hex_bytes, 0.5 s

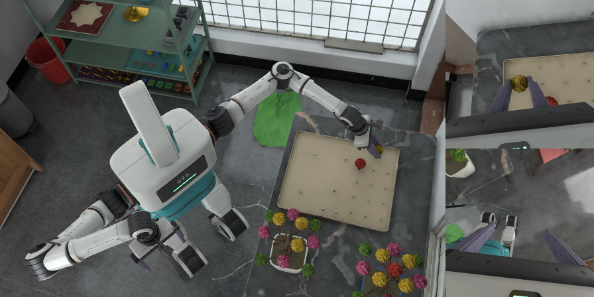R -372 1342 425, 0 100 0, -77 0 -64, 128. L 410 1611 896, 49 86 -12, -24 0 -97, 40. Base. Camera 1671, -12 85 51, 99 14 0

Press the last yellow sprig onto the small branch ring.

8008008008008008000008EEA5C3847FA7F7820C43800800800
